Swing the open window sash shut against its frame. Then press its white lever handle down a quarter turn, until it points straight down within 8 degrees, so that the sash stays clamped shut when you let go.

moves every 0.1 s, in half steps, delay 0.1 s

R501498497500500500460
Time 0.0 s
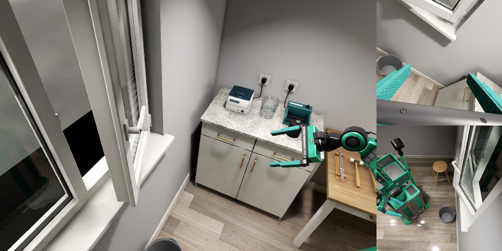C540 R594666410433563539517461591128e638620285

R491492496503498501460
R475486495507496501460
R455478492514494502467
R437470487520490503500
R423462486525488505500
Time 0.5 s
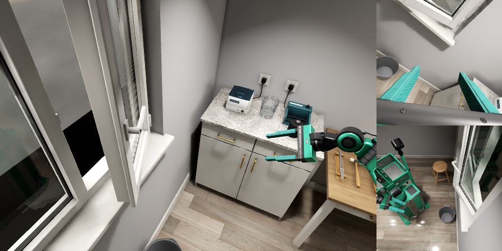C540 R587663409431559541514455588085e639620283

R412458487528486506500
R404454484530484505500
R406454483530482505500
R405452481530482505500
R403452482530484507500
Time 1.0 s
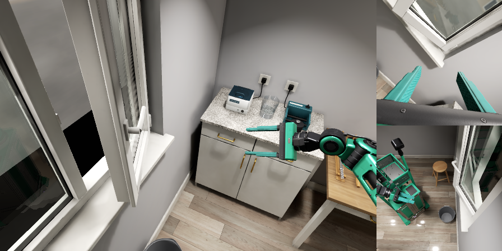C540 R562652406422545544504434575080e640622278

R405454481530484507500
R405454481530484507500
R408454482530484507500
R405452481530482507500
R408454482530484507500
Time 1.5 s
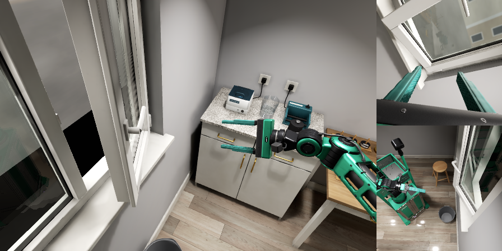C540 R536640402414529541497416554080e639621280

R407454481531484509500
R406452479533484508500
R408454482530486507500
R404454480530486507500
R409454480531486509500
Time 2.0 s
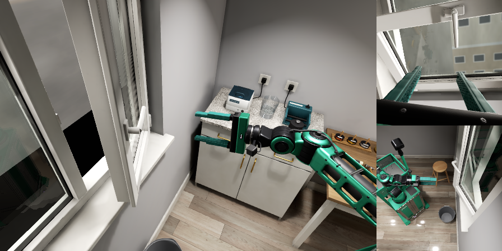C540 R510628398407514535496404527080e635618289

R413458480529486508500
R422462484526488507500
R434466485523490506500
R451474487518494504500
R472484490511496503500
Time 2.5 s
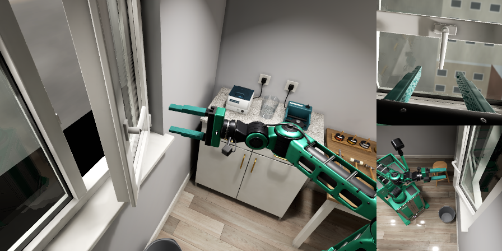C540 R489618394403502526499400503080e627616300

R488492495
hold
hold
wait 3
R502496495
hold
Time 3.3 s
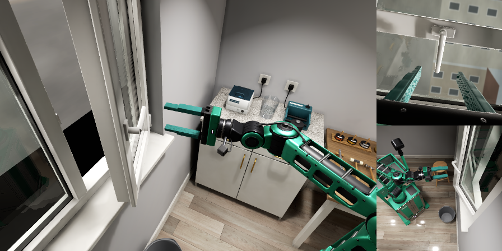C540 R486617394403500525500400500080e626616302

hold
R496498497500500500466
R477500503
R452502511
R426502518
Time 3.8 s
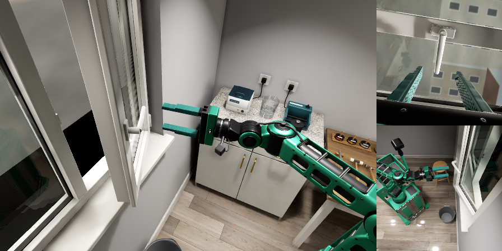C540 R483617394403500524500400500059e625615303

R411502523
R416502521
R431500515500502500500
R454498508
R475498504
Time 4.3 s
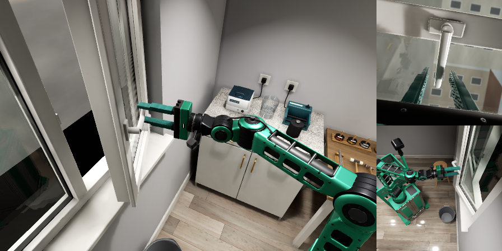C540 R462617400403501525499400500046e613615317

R489496501
hold
hold
R503498496500500500460
R503498496500500500460
R501498497500500500460
